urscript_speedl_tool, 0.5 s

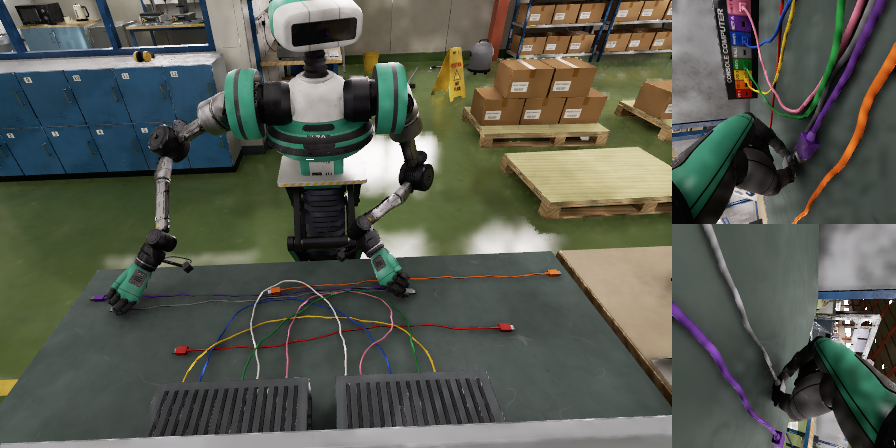R -636 782 701, -70 71 -4, 5 0 -100, 3, tips 15 35 124, 15 62 125, 7 44 71, -10 40 63, -21 40 56. L 171 782 742, 71 70 -1, 1 0 100, 3, tips 15 -35 124, 15 -61 126, 7 -44 70, -10 -41 62, -21 -40 56. Base. Camera 795, -2 59 81, 100 3 0

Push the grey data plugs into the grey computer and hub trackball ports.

speedl(in_tool([-0.010, -0.003, -0.100, -0.13, 0.00, -0.12]), a=5) # right
rq_move(254) # right
set_thumb([0.000, 0.000, 0.000]) # right
set_index([0.000, 0.000, 0.000]) # right
set_middle([0.000, 0.000, -0.009]) # right
set_ring([0.000, 0.001, -0.008]) # right
set_little([-0.001, 0.000, -0.005]) # right
speedl(in_tool([-0.077, -0.008, -0.034, 0.11, -0.01, 0.12]), a=5) # left
rq_move(255) # left
set_thumb([0.001, 0.001, 0.002]) # left
set_index([0.000, -0.001, 0.002]) # left
set_middle([0.000, 0.000, -0.009]) # left
set_ring([0.000, -0.001, -0.006]) # left
set_little([-0.002, -0.002, -0.008]) # left
set_base([0.000, 0.000, 0.000])
